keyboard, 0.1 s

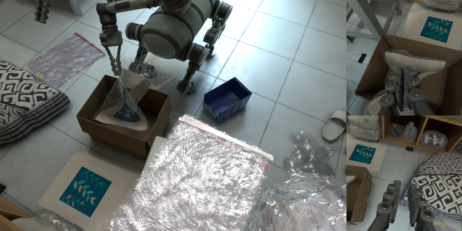R -551 643 857, -33 71 -62, -89 -1 45, 14. L -242 785 690, 8 79 -60, -99 0 -13, 2. Camera 1227, 0 86 51, 100 0 0

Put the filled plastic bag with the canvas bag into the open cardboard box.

L> a3 f16 s7 e1 x2
